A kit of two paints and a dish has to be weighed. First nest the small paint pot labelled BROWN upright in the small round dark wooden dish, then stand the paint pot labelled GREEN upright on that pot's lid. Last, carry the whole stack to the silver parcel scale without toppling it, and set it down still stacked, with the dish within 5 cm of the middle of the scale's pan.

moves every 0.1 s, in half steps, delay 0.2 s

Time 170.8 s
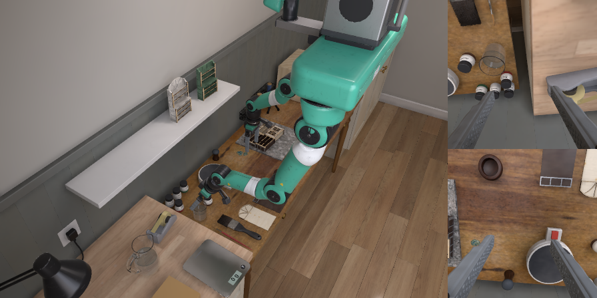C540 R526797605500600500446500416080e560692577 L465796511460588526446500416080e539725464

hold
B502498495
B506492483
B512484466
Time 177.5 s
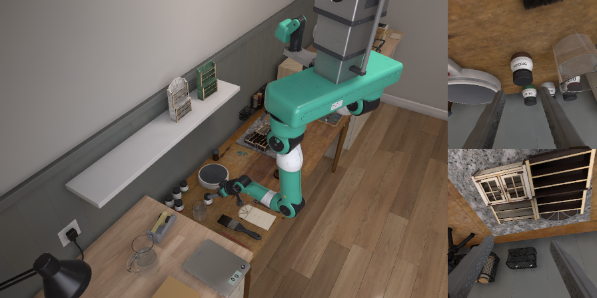C540 R553813689477587543418505444080e595740612 L478829554446572544436500423049e557773488

hold
R500500500 L497506503502500499500
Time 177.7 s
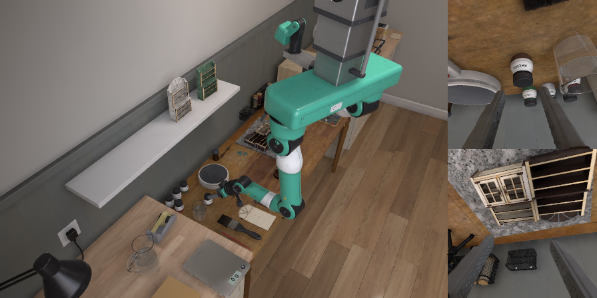C540 R553813689477587543418505444080e595740612 L478829554446572544436500423049e557774488

L492514506
L483526515
L472538521
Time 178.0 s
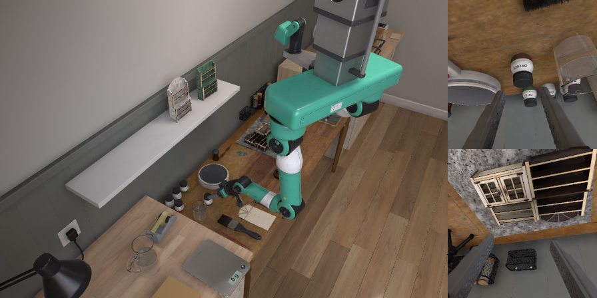C540 R553813689477587543418505444080e595740612 L478830554447572544436500423049e557774488

L466546527
L467548528
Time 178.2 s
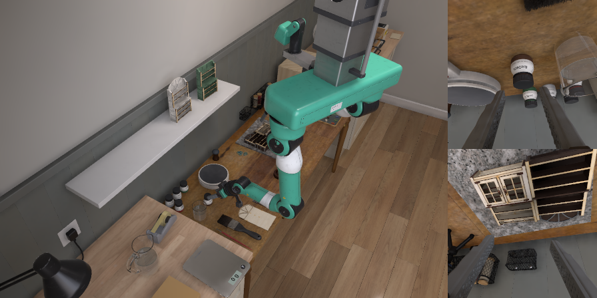C540 R553813689477587543418505444080e595740612 L477832555447572545436500423049e555774490

L473540523
L481528515500500500481
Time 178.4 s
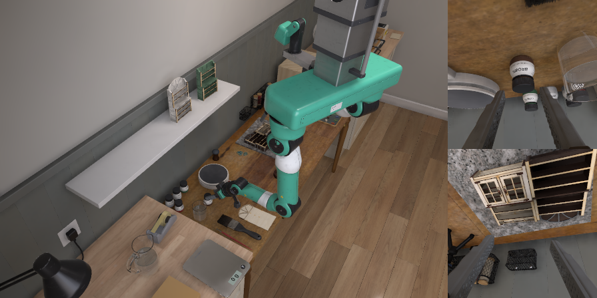C540 R553813689477587543417505444080e595740612 L474836557447572545436501423049e552775493

L489516509
hold
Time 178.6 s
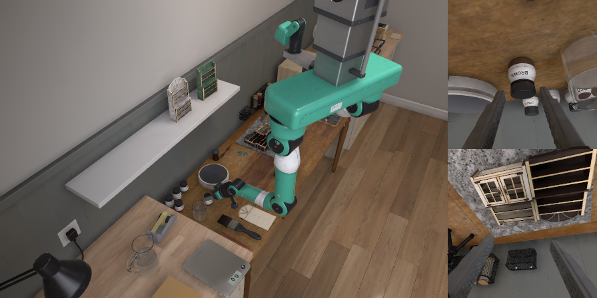C540 R553813689477587543417505444080e595740612 L472839559447572545436500423049e549775495

hold
L500502500
